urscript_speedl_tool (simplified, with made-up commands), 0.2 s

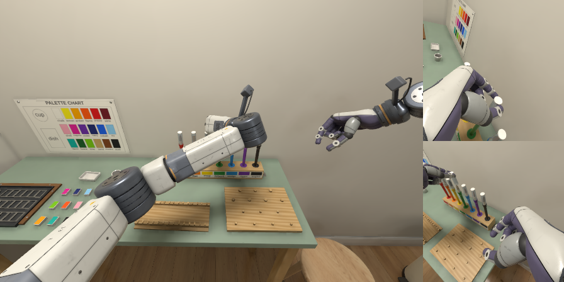R 339 296 442, -57 79 -25, -29 8 95, 13, tips 15 27 125, 15 67 126, 6 43 74, -10 40 66, -21 39 59. L 34 305 584, 19 50 84, 97 0 -22, 6, tips 16 -31 124, 15 -60 126, 7 -44 67, -10 -42 60, -21 -40 54. Base. Camera 558, 0 55 84, 100 0 0

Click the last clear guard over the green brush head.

right: speedl(in_tool([0.000, 0.000, 0.000, 0.00, 0.00, 0.00]), a=5)
right: rq_move(221)
right: set_thumb([0.000, 0.000, 0.000])
right: set_index([0.000, 0.000, 0.000])
right: set_middle([0.000, 0.000, 0.000])
right: set_ring([0.000, 0.000, 0.000])
right: set_little([0.000, 0.000, 0.000])
left: speedl(in_tool([0.001, -0.006, 0.000, 0.07, -0.02, 0.10]), a=5)
left: rq_move(255)
left: set_thumb([0.000, 0.000, 0.000])
left: set_index([0.000, 0.000, 0.000])
left: set_middle([0.000, 0.000, 0.000])
left: set_ring([0.000, 0.000, 0.000])
left: set_little([0.000, 0.000, 0.000])
set_base([0.000, 0.000, 0.00])
